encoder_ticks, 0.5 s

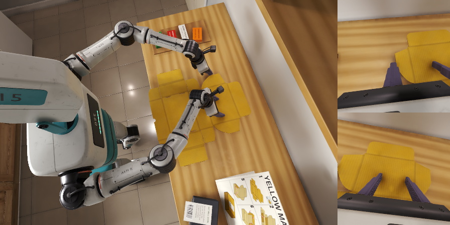R joints 91 -3 -108 49 75 -60 62, 690 5 879, 51 -1 -86, -2 -100 0, 84. L joints 92 28 -103 60 86 -56 36, 707 209 893, 44 -8 -90, -2 -100 8, 0. Torso joints 341. Base. Camera 410 -283 1852, 1 33 -94, 96 -26 -8
3079,2014,823,2604,2903,1366,2750,84,3092,2362,880,2732,3025,1406,2460,0,341,0,0,2048

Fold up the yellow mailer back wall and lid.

3062,2006,820,2581,2906,1375,2737,84,3034,2361,998,2633,3233,1413,2302,0,340,0,0,2048
